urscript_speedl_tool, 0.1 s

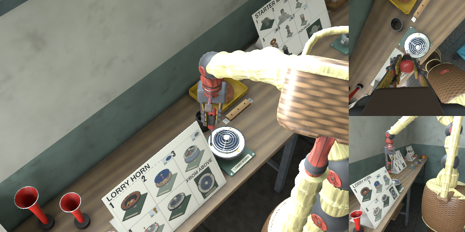R 37 1302 901, -1 100 -2, 99 1 -14, 30. Base. Camera 1552, -6 82 58, 100 7 0

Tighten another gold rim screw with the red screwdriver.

speedl(in_tool([0.001, 0.009, -0.001, -0.03, 0.00, 2.02]), a=5)
rq_move(254)
set_base([0.000, 0.000, 0.00])
